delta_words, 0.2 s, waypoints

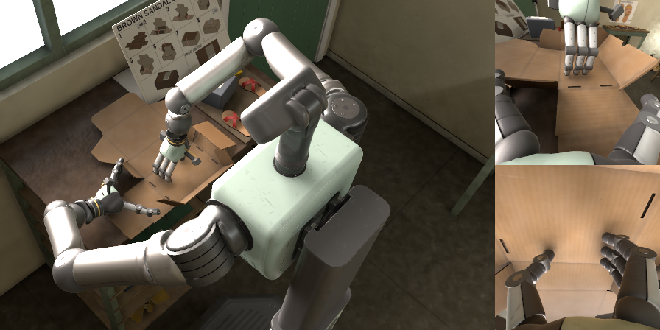R -112 1486 1040, -9 100 3, -56 -3 -83, 74, tips 0 -47 145, 23 45 146, 0 45 146, -23 45 147. L -201 1473 949, 76 20 62, 63 0 -78, 126, tips 0 102 125, 23 -102 129, 0 -103 128, -23 -102 129. Base. Camera 2348, 7 81 58, 100 -8 0

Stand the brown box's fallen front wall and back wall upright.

R right 2 down 8 tipaway 1 close 1t500501500i500498501m500500500r500500500 L right 0 tipaway 0t500500500i500500500m500500500r500500500 B500500500
